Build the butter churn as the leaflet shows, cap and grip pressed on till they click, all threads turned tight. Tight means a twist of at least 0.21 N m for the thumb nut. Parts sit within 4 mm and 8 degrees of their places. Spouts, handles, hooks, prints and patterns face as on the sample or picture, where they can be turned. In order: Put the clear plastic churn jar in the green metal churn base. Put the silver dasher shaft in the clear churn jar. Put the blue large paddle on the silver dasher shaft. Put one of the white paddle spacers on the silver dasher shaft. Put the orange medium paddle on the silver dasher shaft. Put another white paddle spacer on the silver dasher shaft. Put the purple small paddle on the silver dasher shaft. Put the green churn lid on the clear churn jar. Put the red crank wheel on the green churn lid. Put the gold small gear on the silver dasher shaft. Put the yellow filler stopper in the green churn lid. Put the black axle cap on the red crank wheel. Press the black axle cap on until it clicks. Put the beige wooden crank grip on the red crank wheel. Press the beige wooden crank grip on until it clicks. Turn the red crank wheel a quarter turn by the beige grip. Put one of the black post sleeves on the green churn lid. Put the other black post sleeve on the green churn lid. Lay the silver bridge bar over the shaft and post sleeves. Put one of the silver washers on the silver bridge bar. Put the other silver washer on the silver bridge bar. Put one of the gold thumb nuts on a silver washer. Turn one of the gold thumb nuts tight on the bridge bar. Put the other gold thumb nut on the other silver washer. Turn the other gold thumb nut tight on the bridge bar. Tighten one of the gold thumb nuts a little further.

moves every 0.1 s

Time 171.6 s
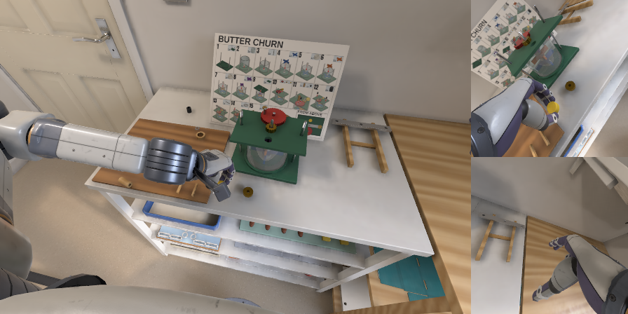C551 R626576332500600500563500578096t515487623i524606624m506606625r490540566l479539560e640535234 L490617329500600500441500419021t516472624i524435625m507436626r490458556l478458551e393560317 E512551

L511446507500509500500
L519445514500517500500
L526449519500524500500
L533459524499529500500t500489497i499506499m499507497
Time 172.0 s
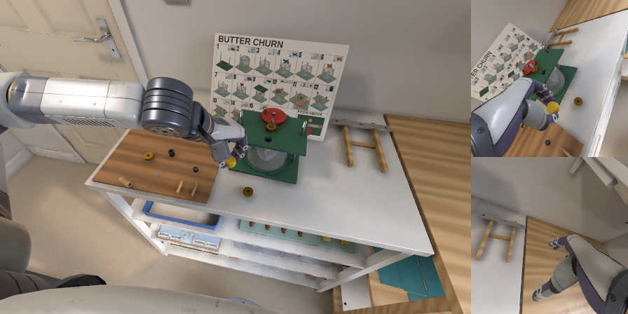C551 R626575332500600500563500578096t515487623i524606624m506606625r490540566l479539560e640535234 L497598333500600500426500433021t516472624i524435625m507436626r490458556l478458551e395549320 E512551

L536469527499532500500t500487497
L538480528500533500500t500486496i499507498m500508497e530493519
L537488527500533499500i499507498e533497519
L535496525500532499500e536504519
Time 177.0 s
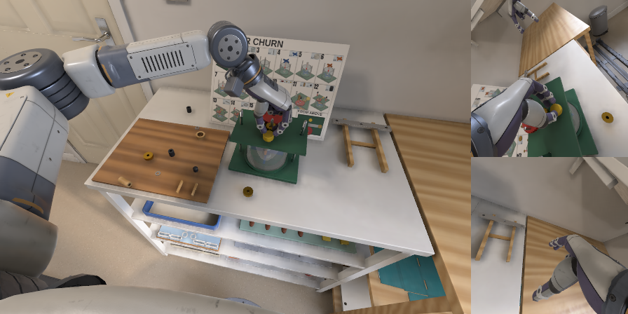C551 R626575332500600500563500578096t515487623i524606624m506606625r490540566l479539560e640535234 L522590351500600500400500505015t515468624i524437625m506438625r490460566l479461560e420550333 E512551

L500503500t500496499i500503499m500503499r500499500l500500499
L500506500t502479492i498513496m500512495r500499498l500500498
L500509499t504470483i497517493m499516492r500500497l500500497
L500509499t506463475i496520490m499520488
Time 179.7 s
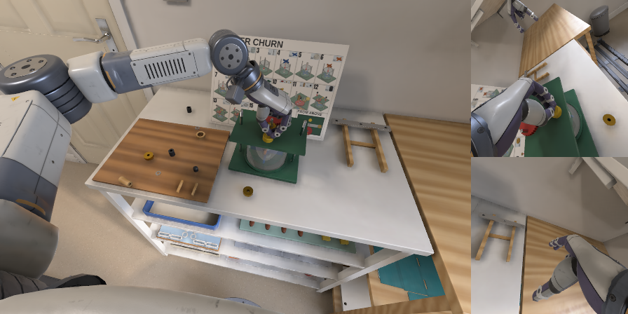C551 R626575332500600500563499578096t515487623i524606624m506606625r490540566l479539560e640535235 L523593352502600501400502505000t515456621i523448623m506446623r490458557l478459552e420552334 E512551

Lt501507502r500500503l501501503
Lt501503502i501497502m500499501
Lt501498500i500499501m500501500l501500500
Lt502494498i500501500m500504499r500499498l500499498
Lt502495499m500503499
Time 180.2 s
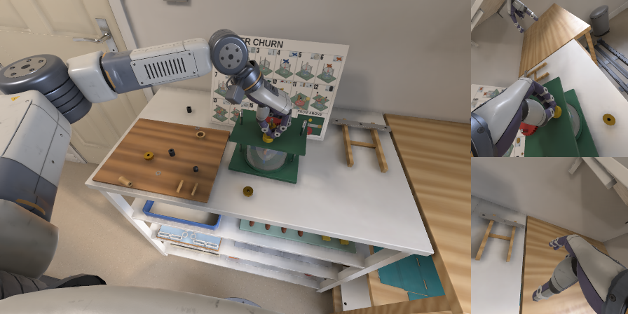C551 R626575332500600500563499578096t515487623i524606624m506606625r490540566l479539560e640535235 L523593352502600501400502505000t515457621i523448623m506446623r490458559l479459554e420552334 E512551

Lt502498500i500499501m500501500r500499497l500499498
Lt501501500i500498501m500499500
Lt501504502i500497502m500498501l500500499
Lt501505502i501496502m500497501
Lt501504502m500498501r500500501l500501501
hold
Lt501505502
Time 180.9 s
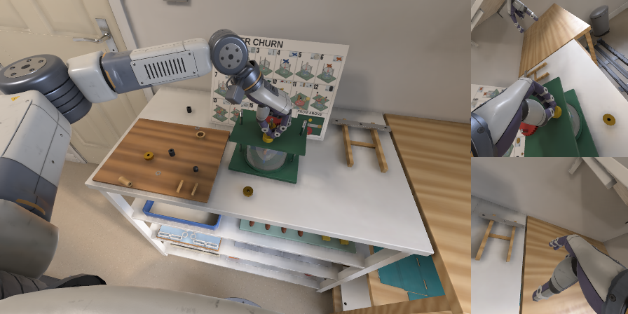C551 R626575332500600500563499578096t515487623i524606624m506606625r490540566l479539560e640535235 L523593352502600501400502505000t515457621i523448623m506446623r490458558l478459553e420552334 E512551

Lt501506502m500498501r500501501l501500501
Li501495502r500501502l501500501
Ll501500502
Lt501505502i501496502
L497511501t501502501i500497501m500500501l501500500e499499500
L497502501t501501501i500498501r500500498l500500498
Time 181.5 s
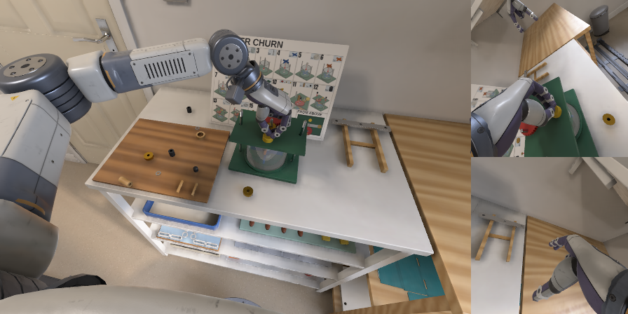C551 R626576332500600500563500578096t515487623i524606624m506606625r490540566l479539560e640536235 L523594352501600501400501505000t515457621i522448623m506445624r490459560l479459554e420552333 E512551

L493493501499499502500t501503501i501496501m500499500r500500499l500500499
L488485500499496501500t501509502i501492502m501493501r500500502l500500502
L474481499500489500500t500515502i501487501m501487501r500500504l501502503
L458486496500482500500t500515502i500487501m500487501r500501503l500501505
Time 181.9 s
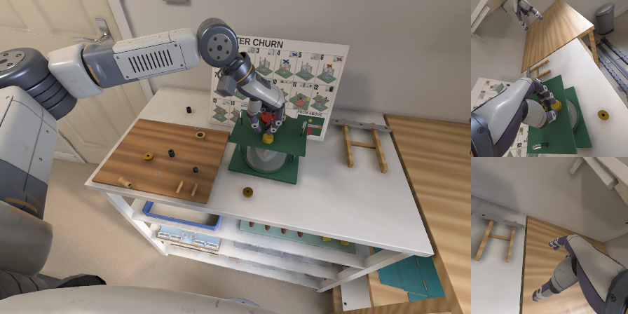C551 R626576332500600500563500578096t515487623i524606624m506606625r490540566l479539560e640535234 L516588351500600500400500495017t515468624i524437625m507436625r490459562l479460556e415549331 E512551

L444495496500476500500m500492501r500500502l500501504e445492472
L437504496500473500500r500500502l500500503e440495464
L436514497500473500500e443502460
L439523496500474500500r500500502e449507458
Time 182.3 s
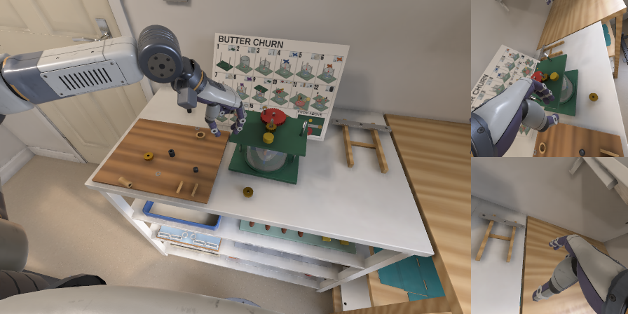C551 R626576332500600500563500578096t515487623i524606624m506606625r490540566l479539560e640535234 L492591349500600500408500460029t515475624i523431625m506431625r490459564l479461559e393547318 E512551

L445534496500476500500
L451543497500479500500r500500502
L461550497499483501500r500501501
L471553498499488501500
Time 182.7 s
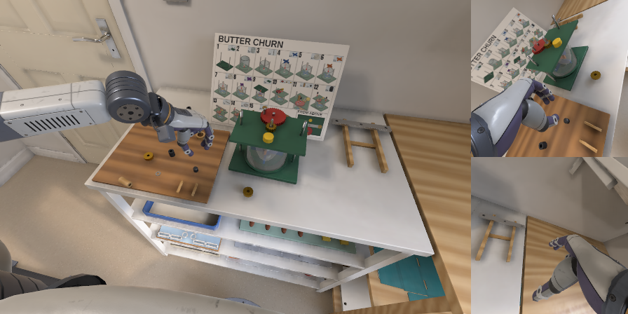C551 R626575332500600500563500578096t515487623i524606624m506606625r490540566l479539560e640535234 L474608348500600500422500437030t515475624i523431625m506431625r490460566l479461559e379553303 E512551

L482548499500492501500
L491536500
L497522500
L499510500500499500500
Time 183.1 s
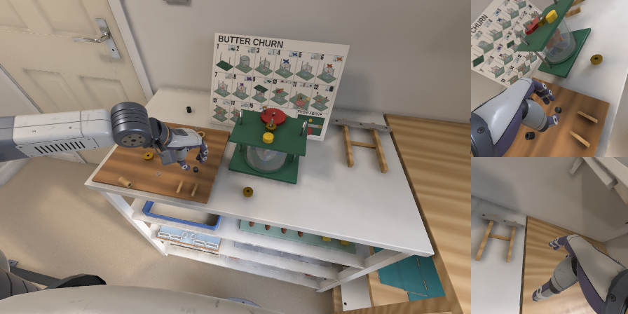C551 R626576332500600500563500578096t515487623i524606624m506606625r490540566l479539560e640535234 L470621348500600500426500433030t515475624i523431625m506431625r490460566l479461559e376557300 E512551

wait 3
L500500500
hold
hold
L500505500
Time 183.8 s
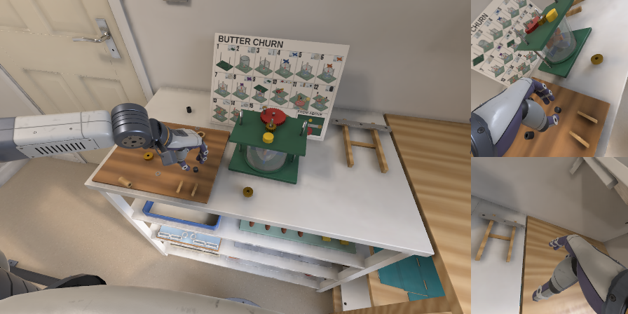C551 R626576332500600500563500578096t515487623i524606624m506606625r490540566l479539560e640535234 L470621348500600500426500433030t515475624i523431625m506431625r490460566l479461559e376558300 E512551

L499513500
L499517500
L500516500e502501503
L500510500
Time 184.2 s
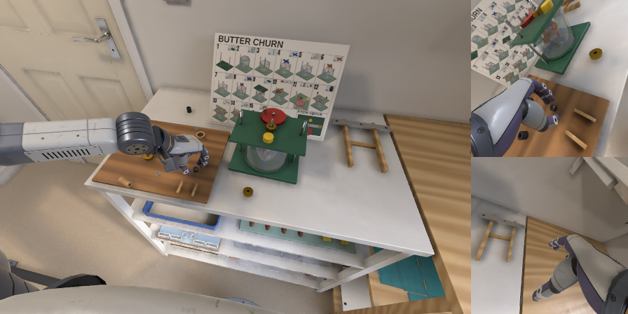C551 R626576332500600500563500578096t515487623i524606624m506606625r490540566l479539560e640535234 L470627348500600500426500433030t515475624i523431625m506431625r490460566l479461559e377559300 E512551

L500505500
hold
Lt500499500i500501500m500502500
Lt500495500i500504500m500505500
Lm500505500
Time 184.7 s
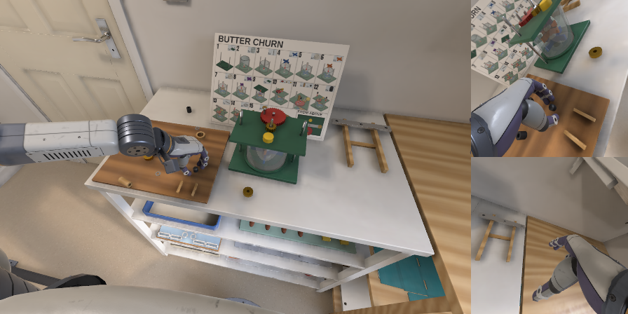C551 R626576332500600500563500578096t515487623i524606624m506606625r490540566l479539560e640535234 L470627348500600500426500433027t515474624i523432625m506433626r490460566l479461559e377559301 E512551

Lt500495500i500505500m500506500
Lt500496500i500505500m500506500
Lt500496500i500505500m500506500
Lt500496500i500505500m500506500
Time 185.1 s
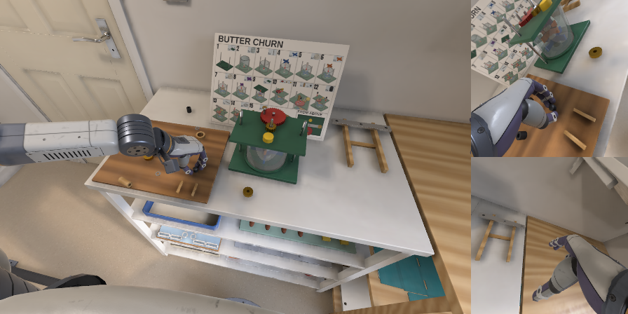C551 R626576332500600500563500578096t515487623i524606624m506606625r490540566l479539560e640535234 L470627348500600500426500433014t515468624i523438625m506440626r490460566l479461559e377559301 E512551

Lt500496500i500505500m500506500
Lt499498500i500505500m500506500
Lt499500500i500505500m500500499
Lt500495498i500501499m500503498
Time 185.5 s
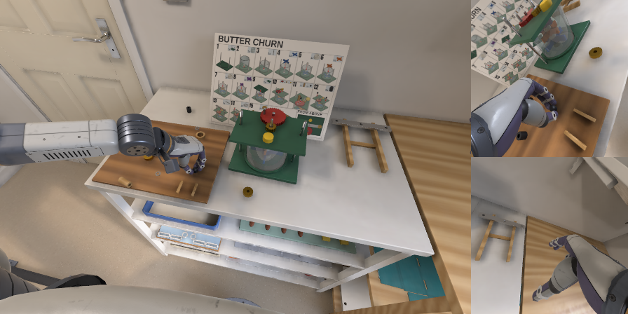C551 R626576332500600500563500578096t515487623i524606624m506606625r490540566l479539560e640535234 L470627348500600500426500433009t515468625i524443626m507444627r490460566l479461559e377559301 E512551

Lt501489497i500502499m499505498r500500499l500500499
Lt502484495i499504498m499507497r500500497l500500497
Lt501488497l501500497
Lr500500497
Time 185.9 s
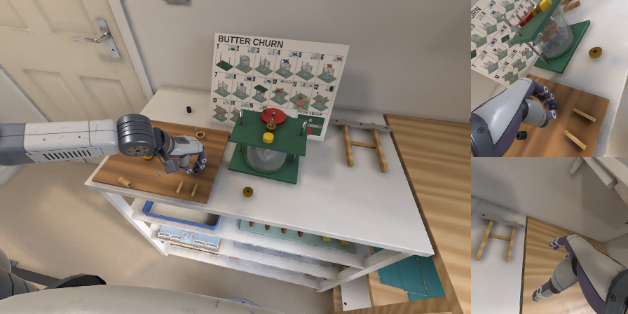C551 R626576332500600500563500578096t515487623i524606624m506606625r490540566l479539560e640535234 L470627348500600500426500433006t516465624i524442626m506445625r490460563l479461557e377559301 E512551

Lt500490497i499506498r500500497l501499498
Lm500505498l500500498
Lr500500497l500500498
Lr500500497l500500498
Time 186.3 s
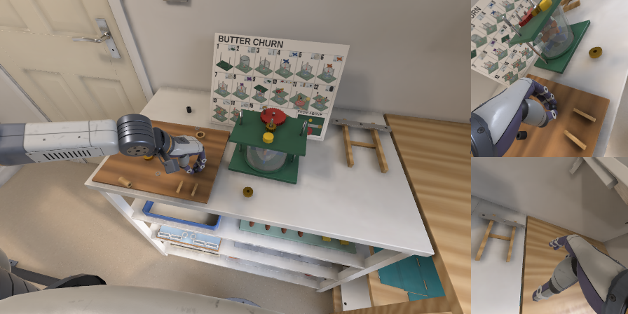C551 R626576332500600500563500578096t515487623i524606624m506606625r490540566l479539560e640535234 L470627348500600500426500433006t516465624i524443625m506445626r491460560l479460555e377559301 E512551

hold
Lr499499498l500499498
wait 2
L500499500t500490497r500499499l500499499
L500493500
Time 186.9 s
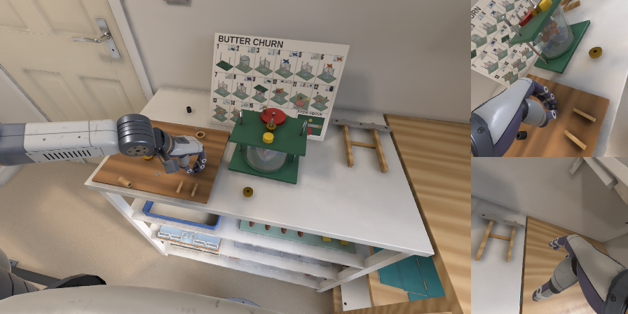C551 R626576332500600500563500578096t515487623i524606624m506606625r490540566l479539560e640535234 L470627348500600500426500433006t516465624i524443625m506445626r490459557l478459552e377559301 E512551

L500485501
L502471501r500499499
L505459502
L513447505
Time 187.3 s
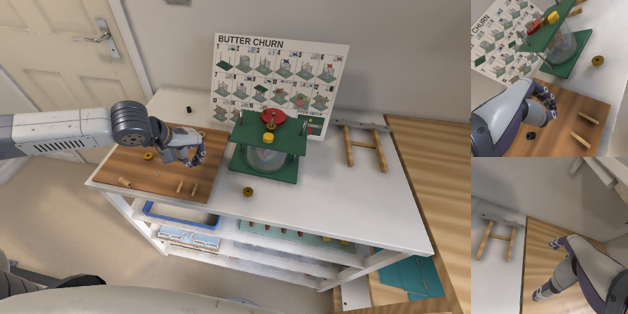C551 R626576332500600500563500578096t515487623i524606624m506606625r490540566l479539560e640535234 L470617348500600500426500432006t516465624i524443625m506445626r490458556l478458551e377556300 E512551

L521441509
L531440514e522479528
L537445517e530478534
L544451520e539477538
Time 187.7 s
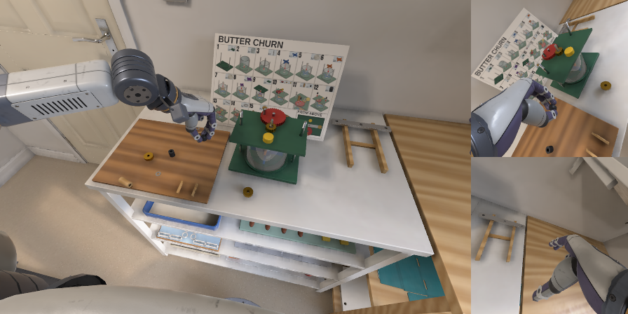C551 R626576332500600500563500578096t515487623i524606624m506606625r490540566l479539560e640535234 L481594353500600500426500433006t516465624i524443625m506445626r490458556l478458551e384549310 E512551

L549458521e545478538
L554466523
L558474525
L560485527
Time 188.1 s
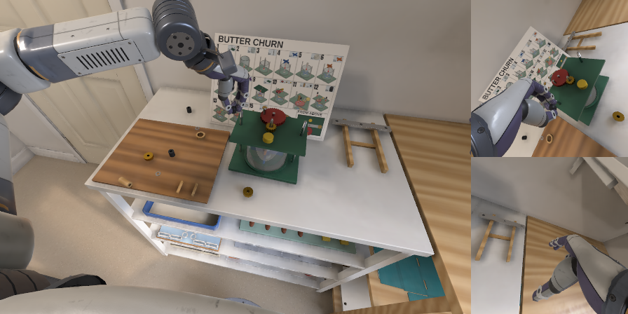C551 R626576332500600500563500578096t515487623i524606624m506606625r490540566l479539560e640535234 L502580362500600499426499433006t516465624i524443625m506445626r490458556l478458551e404541325 E512551

L560495527t500488496i498507497r500499500
L554510524t501487496i498508497m500506497e553499520
L545522519t501486495
L529527513
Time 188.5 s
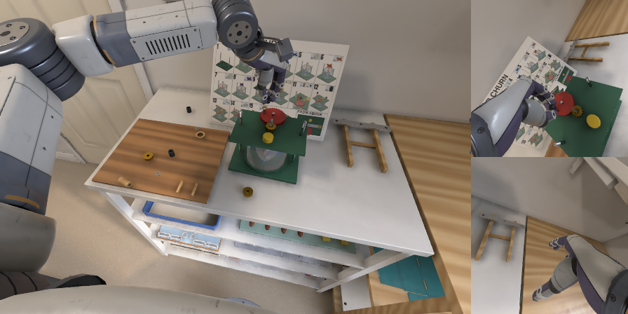C551 R626576332500600500563500578096t515487623i524606624m506606625r490540566l479539560e640535234 L523582371499600499426499433006t516465624i524443625m506445626r490457556l478458551e425540333 E512551

L515525507
L504517504i498508497
Lt500491497i498506498m500505498
hold
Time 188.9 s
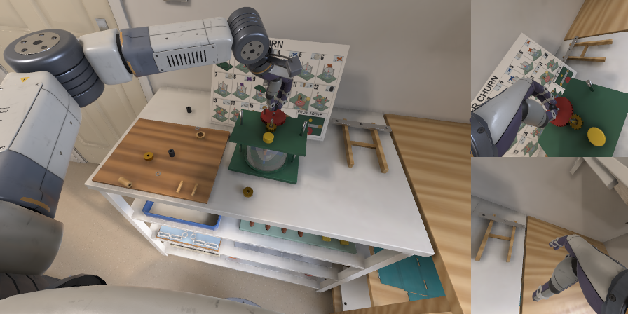C551 R626576332500600500563500578096t515487623i524606624m506606625r490540566l479539560e640535234 L528589373500600499426499433006t516465624i524443625m506445626r490457556l478458551e429544335 E512551

Li499506498m500504498
hold
hold
hold
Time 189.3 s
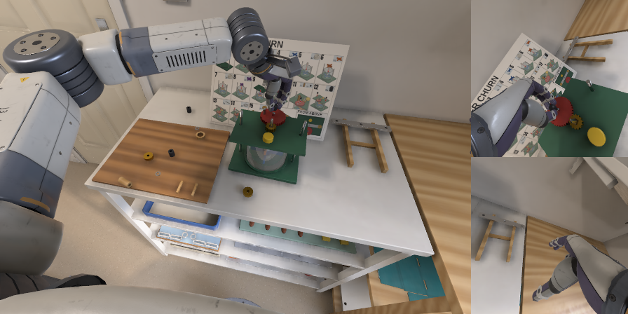C551 R626576332500600500563500578096t515487623i524606624m506606625r490540566l479539560e640535234 L527589373500600500426500433007t515465624i524443625m507445626r490457556l478458551e429544335 E512551

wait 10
L500501500
L501505499
L501510499
L501511499
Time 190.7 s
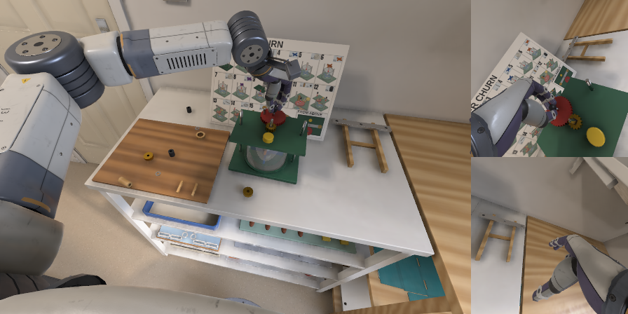C551 R626576332500600500563500578096t515487623i524606624m506606625r490540566l479539560e640535234 L528590373500600500426500433007t515465624i524443625m507445626r490457556l478458551e429545335 E512551

L500509500
L500505500
hold
hold
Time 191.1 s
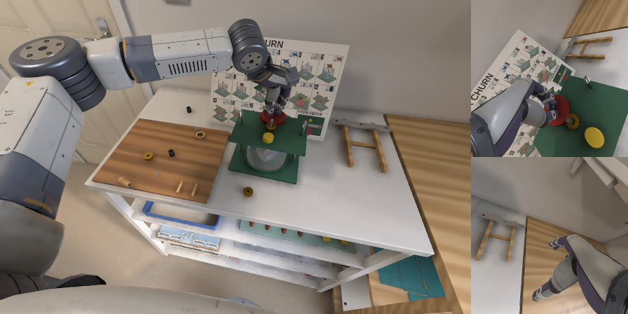C551 R626576332500600500563500578096t515487623i524606624m506606625r490540566l479539560e640535234 L528593373500600500426500433007t515465624i524443625m507445626r490457556l478458551e429546335 E512551

Lt501490497
hold
hold
hold
Lt501493498i499505498m500503499
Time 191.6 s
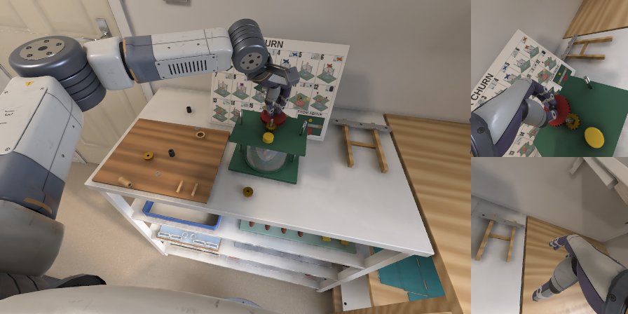C551 R626576332500600500563500578096t515487623i524606624m506606625r490540566l479539560e640535234 L528593373500600500426500433007t516465624i524443625m507445626r490457556l478458551e429546335 E512551

Lt500497500i500502500m500501500
Lt500501500i500499500m500499500
Lt500503500i500497500m500497500
Lt500505500i500495500m500495500
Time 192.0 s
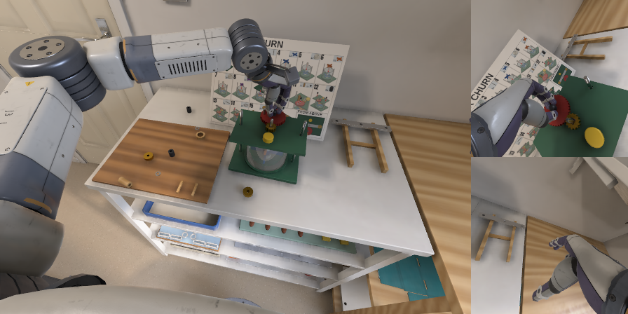C551 R626576332500600500563500578096t515487623i524606624m506606625r490540566l479539560e640535234 L528593373500600500426500433009t516467625i524442625m507444626r490457556l478458551e429546335 E512551

Lt500506500i500493500m500489500r500501502l500501501
Lt500503500i500495500m500492499r500502506l500502505
Lm500496500r500501504l500501504
L500499500r500501503l500501503
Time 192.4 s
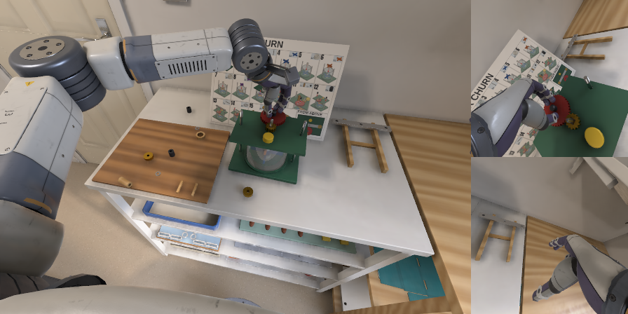C551 R626576332500600500563500578096t515487623i524606624m506606625r490540566l479539560e640535234 L528593373500600500426500433022t516472624i524435625m507434625r490459561l478460555e429546335 E512551

L500495500t499499500m500501500r500500502l500500502
L500491500t499494500i500505500m500506500r500501505l501501504
L500488500
L500488500t500495500i500505500m500506500
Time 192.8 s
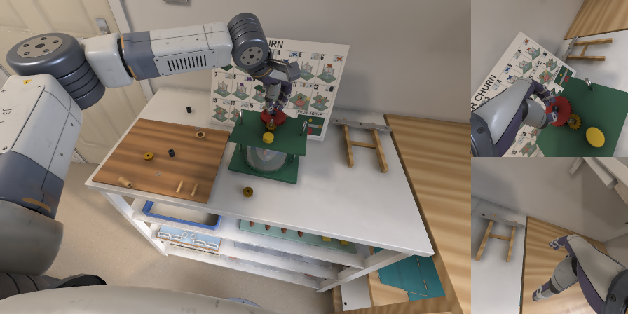C551 R626576332500600500563500578096t515487623i524606624m506606625r490540566l479539560e640535234 L528590373500600500426500433014t515468625i524439625m507439626r490460565l479461559e429545335 E512551

Lt500495500i500505500m500506500
Lt500495500i500505500m500506500
L500503499t500495500i500505500m500506500
L500506499t500495500i500506500m500505500
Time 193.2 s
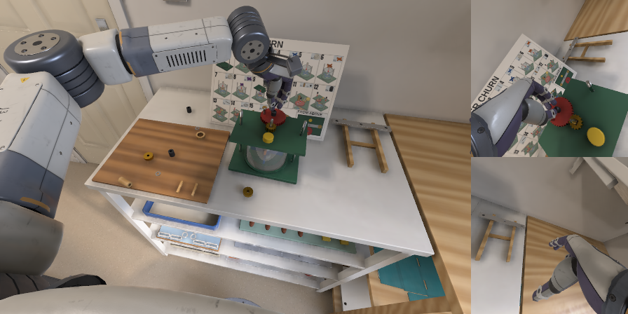C551 R626576332500600500563500578096t515487623i524606624m506606625r490540566l479539560e640535234 L528588373500600500426500433004t515463625i524444626m507445626r490460566l479461559e429544335 E512551

L500509499t500495500i500505500
L500510500t501493498i499504499m499504498
L500510500t502477490i497511495m499511494r500500498l500499498
L500513500t503471486i496514494m498513493r500500497l501500497
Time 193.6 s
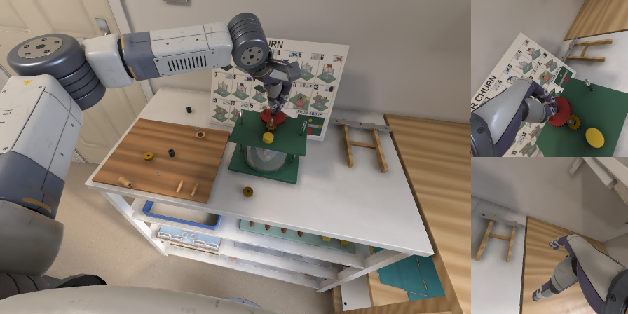C551 R626576332500600500563500578096t515487623i524606624m506606625r490540566l479539560e640535234 L528590373500600500426500433000t515457624i524450625m507451624r490460565l479461559e429545335 E512551

L499515500t506459474i494520489m497518488l501500497e499503500
L499517500t505461475i494519490m496518489r500500497l501500498
L500516501t504466480i495516492m497515492r500500497l500500498
Lt504472484i495513493m498512493l500500498
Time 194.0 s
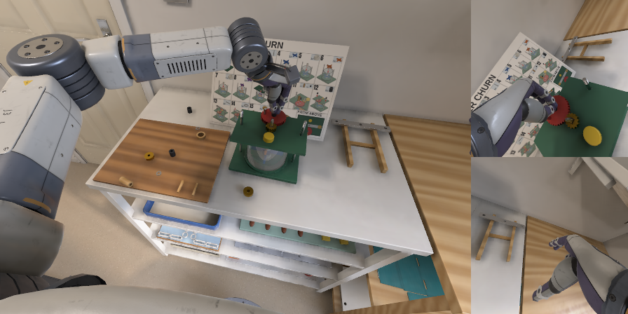C551 R626575332500600501563499578096t515487623i524606624m506606625r490540566l479539560e640535235 L528591373501600501426501433000t515455623i523451625m506454623r491460562l479461556e429545336 E512551

Lt503476488i497511494m499510495r500499498l500499498
Lt502481491i497508496m499507497
Lt501487495i496502499m500504499l500499500
Lt501493497i497502499m501501500r499499501l500500501
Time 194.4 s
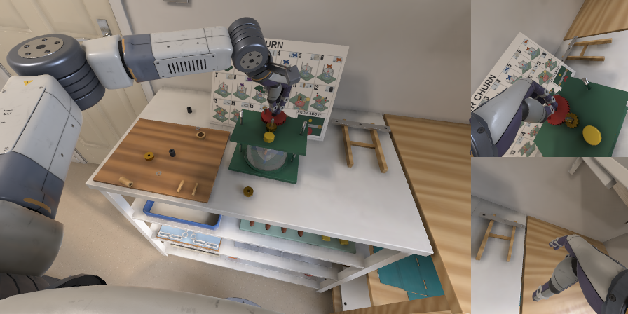C551 R626575332500600501563499578096t515487623i524606624m506606625r490540566l479539560e640536235 L528591373501600501426501433000t515454623i524451624m504455623r491459560l479460554e429545336 E512551

Lt501497499i499502499m502500500r499500502l500500502
hold
Lr500500502l500501502
hold
Lr500500501
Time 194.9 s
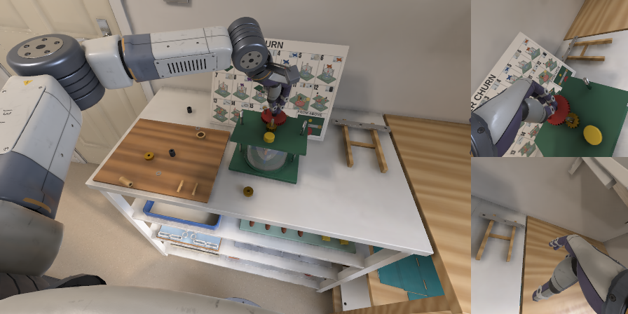C551 R626575332500600501563499578096t515487623i524606624m506606625r490540566l479539560e640535235 L528591374501600501426501432000t516455623i524448625m506455623r490459563l478461557e429545336 E512551

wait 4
L501514502
L501508502
L500501502
L501494502
L500489501t499496499m500499501
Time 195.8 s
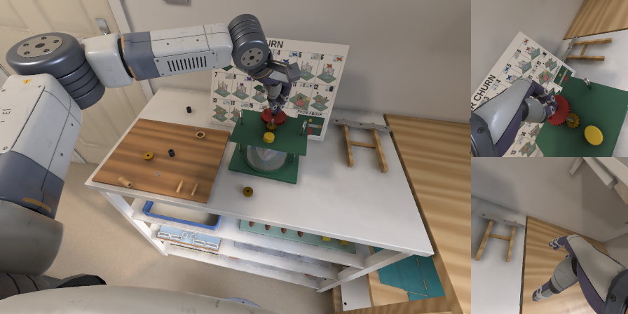C551 R626576332500600500563500578096t515487623i524606624m506606625r490540566l479539560e640535234 L528591373500600500426500432000t517455623i524448625m506454623r490459563l478461557e429545335 E512551

L500490499t499494498i498504499
Lt499493498i498505499m499501500
L500499500t500492497i498506498m500501499
Lt500492497m500502499
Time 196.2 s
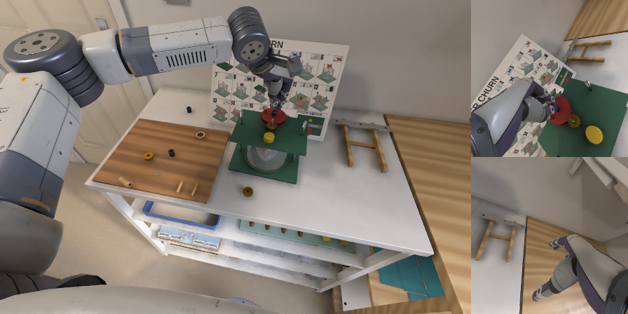C551 R626575332500600500563500578096t515487623i524606624m506606625r490540566l479539560e640535234 L528588373500600500426500433000t516455623i524448626m506453624r490459563l478461557e429544335 E512551

Lm500502498r500500499l501500499
Lt500490496i498507497m500503498
Lt500488495i498508497
Lt500494497i499505498m499500500r500500498l500500498
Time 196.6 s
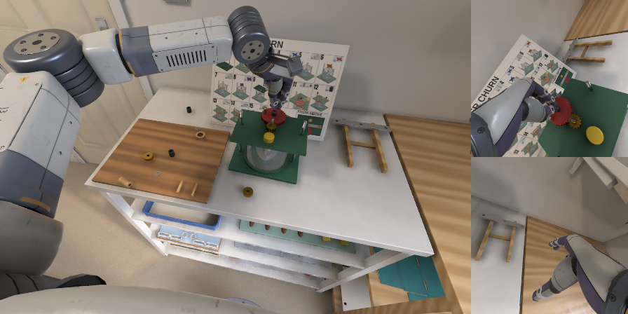C551 R626576332500600500563500578096t515487623i524606624m506606625r490540566l479539560e640535234 L528588373500600500426500433000t516454623i524448626m506454623r490459562l479461556e429544335 E512551

Lt500500499i500497501m499501499
Lt499518503i500479504m498507488
Lt499536504i496461502m498509468r500500502l501500501
Lt498548501i493454497m499502458r500501503
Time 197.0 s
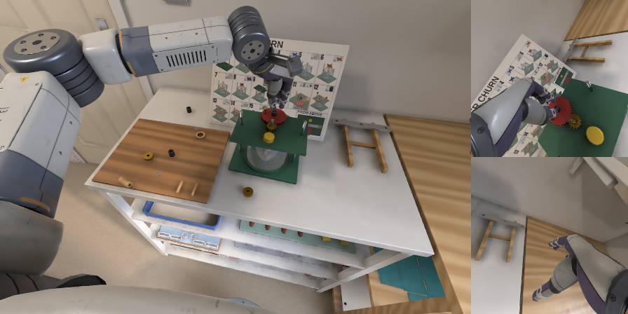C551 R626576332500600500563500578096t515487623i524606624m506606625r490540566l479539560e640535234 L528588373500600500426500433010t516469626i524428630m504461609r490459561l479461555e429544335 E512551

Lt500538498i494470495m501496469r500502503l501501503
Lt501524497i497483496r500501503
Li498489496m501498496l500500502
Lt500507498i497492497m501498496l500500502
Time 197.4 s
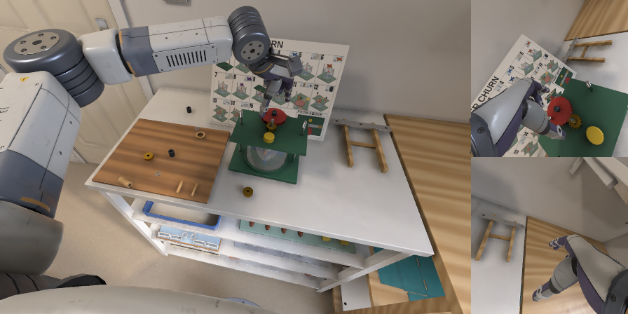C551 R626576332500600500563500578096t515487623i524606624m506606625r490540566l479539560e640535234 L528588373500600500426500433065t516509624i518400626m505457578r490461565l479462558e429544335 E512551

Lt499504499r500499501
Lr500499501
Lt499501500m500501499e500511501
Le501527502
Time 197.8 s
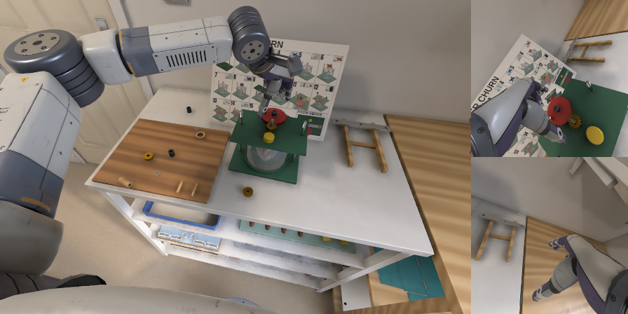C551 R626576332500600500563500578096t515487623i524606624m506606625r490540566l479539560e640535234 L528588373500600500426500433071t515513623i516398625m506456575r490460566l479462559e429545335 E512551

Re500499499 Le504537502
Le507539501
Le510538500
Le511538498
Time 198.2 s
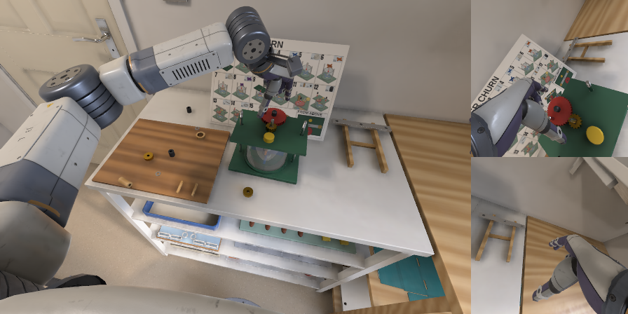C551 R626576332500600500563500578096t515487623i524606624m506606625r490540566l479539560e640535234 L528588373500600500426500433070t515512623i516397625m506457574r490460566l479462559e432559335 E512551

Le514537497
Le517539495
Le519537494
Le521535492
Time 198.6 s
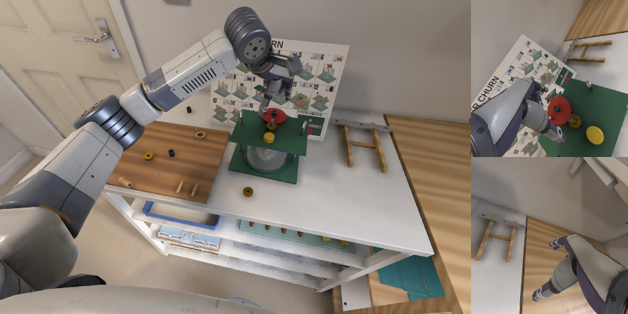C551 R626576332500600500563500578096t515487623i524606624m506606625r490540566l479539560e640535234 L528588373500600499426500433070t515512623i516397625m506457574r490460566l479462559e438574334 E512551

Le523532491
Le518523493
hold
hold
